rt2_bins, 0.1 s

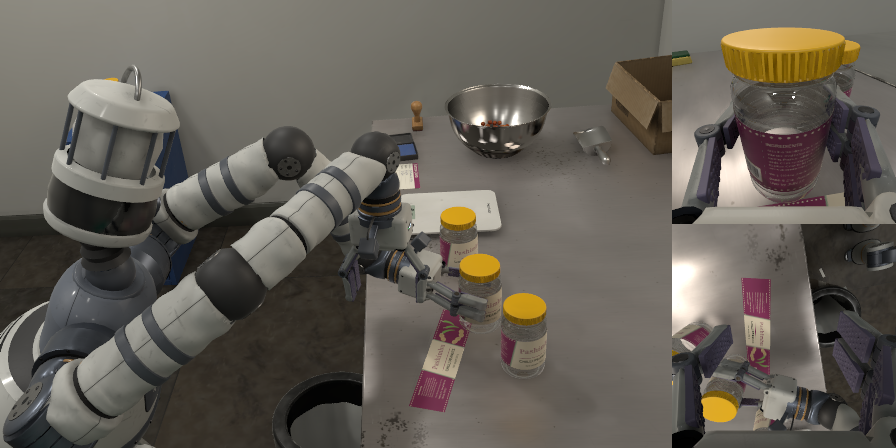R 463 58 219, 0 0 -100, -98 22 0, 93. L 622 203 92, 91 -40 -13, -41 -91 0, 67. Camera 523 -905 948, -11 84 -53, 99 7 -10

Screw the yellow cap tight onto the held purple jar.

0 128 128 128 127 128 172 57 142 141 127 127 130 135 132
